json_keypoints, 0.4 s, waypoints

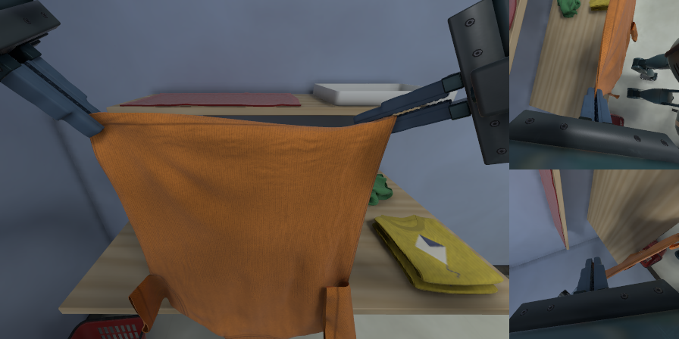R 334 -126 1166, 61 62 -50, -34 -36 -87, 3. L 337 180 1167, 33 -43 -84, -93 1 -37, 3. Base. Head 0 28. Camera 121 0 1222, 88 0 -47, 0 -100 0
{"right": {"points": [261.1, -200.0, 1225.9, 337.9, -121.6, 1176.1, 330.1, -129.8, 1156.4]}, "left": {"points": [298.2, 231.6, 1268.4, 326.8, 180.4, 1163.1, 347.8, 180.2, 1171.3]}, "base": [0.0, 0.0, 0.000], "head": [-0.001, 0.487]}

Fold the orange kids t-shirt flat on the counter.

{"right": {"points": [289.9, -198.3, 1201.8, 367.7, -120.8, 1152.0, 359.6, -129.1, 1131.8]}, "left": {"points": [326.5, 233.1, 1243.6, 358.1, 182.1, 1139.2, 376.6, 181.7, 1146.9]}, "base": [0.0, 0.5, 0.000], "head": [-0.002, 0.490]}
